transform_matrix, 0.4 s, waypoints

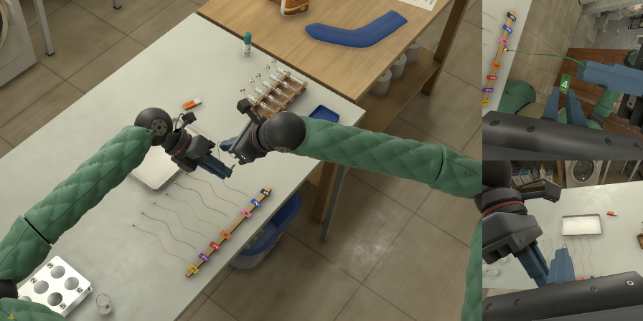R 739 246 356, 35 62 -71, 89 -45 4, 0. L 689 248 315, -14 -78 -60, -31 -55 78, 14. Camera -207 227 1559, 60 -1 -80, 3 -100 3
right matrix: 0.294 0.891 0.345 0.739 0.644 -0.452 0.617 0.246 0.706 0.041 -0.707 0.356; gripper: 0.000
left matrix: 0.941 -0.307 -0.144 0.689 -0.298 -0.546 -0.783 0.248 0.162 0.780 -0.605 0.315; gripper: 0.014

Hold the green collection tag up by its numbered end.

right matrix: 0.294 0.891 0.345 0.732 0.644 -0.452 0.617 0.252 0.706 0.041 -0.707 0.349
left matrix: 0.941 -0.307 -0.144 0.689 -0.298 -0.546 -0.783 0.248 0.161 0.780 -0.605 0.315; gripper: 0.000
